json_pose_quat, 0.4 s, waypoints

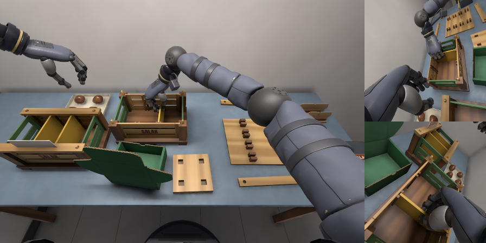R 577 90 119, -2 -15 -99, -10 98 -15, 1, tips 15 38 125, 21 56 124, 5 54 122, -12 66 122, -27 68 110. L 540 341 286, 0 0 -100, -54 84 0, 24, tips 15 -27 124, 21 -67 126, 4 -66 125, -12 -67 122, -27 -69 109. Base. Head 0 52. Camera 125 0 607, 62 0 -78, 0 -100 0
{"right": {"position": [0.577, 0.090, 0.119], "rotation": [0.013, 0.047, -0.996, 0.076], "gripper": 0.001, "thumb": [0.015, 0.038, 0.125], "index": [0.021, 0.056, 0.124], "middle": [0.005, 0.054, 0.122], "ring": [-0.012, 0.066, 0.122], "little": [-0.027, 0.068, 0.110]}, "left": {"position": [0.540, 0.341, 0.286], "rotation": [0.002, -0.283, 0.959, -0.002], "gripper": 0.024, "thumb": [0.015, -0.027, 0.124], "index": [0.021, -0.067, 0.126], "middle": [0.004, -0.066, 0.125], "ring": [-0.012, -0.067, 0.122], "little": [-0.027, -0.069, 0.109]}, "base": [0.000, 0.000, 0.000], "head": [-0.001, 0.901]}

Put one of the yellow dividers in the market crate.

{"right": {"position": [0.577, 0.090, 0.129], "rotation": [0.014, 0.047, -0.996, 0.076], "gripper": 0.003, "thumb": [0.015, 0.037, 0.125], "index": [0.021, 0.058, 0.124], "middle": [0.005, 0.056, 0.122], "ring": [-0.012, 0.068, 0.122], "little": [-0.027, 0.070, 0.110]}, "left": {"position": [0.540, 0.341, 0.285], "middle": [0.004, -0.065, 0.125], "ring": [-0.012, -0.068, 0.122], "little": [-0.027, -0.070, 0.109]}, "head": [0.001, 0.901]}
